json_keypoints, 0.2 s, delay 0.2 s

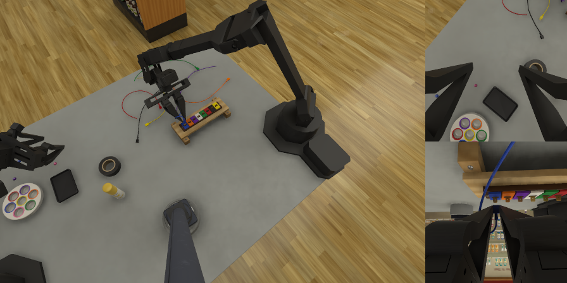R 258 -148 69, -81 -6 -58, 10 -100 -3, 9. L 337 207 128, 35 -44 -83, -80 -60 -2, 66. Camera -107 -33 647, 38 -24 -90, -53 -85 0
{"right": {"points": [355.5, -140.0, 138.2, 256.4, -133.3, 69.4, 259.1, -161.7, 68.7]}, "left": {"points": [294.6, 260.0, 227.6, 302.0, 181.7, 127.3, 371.1, 232.9, 129.4]}}

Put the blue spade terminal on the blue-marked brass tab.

{"right": {"points": [354.5, -138.9, 135.6, 255.4, -135.0, 67.0, 257.7, -158.4, 66.5]}, "left": {"points": [294.6, 260.0, 227.6, 302.1, 181.8, 127.2, 371.2, 233.0, 129.3]}}
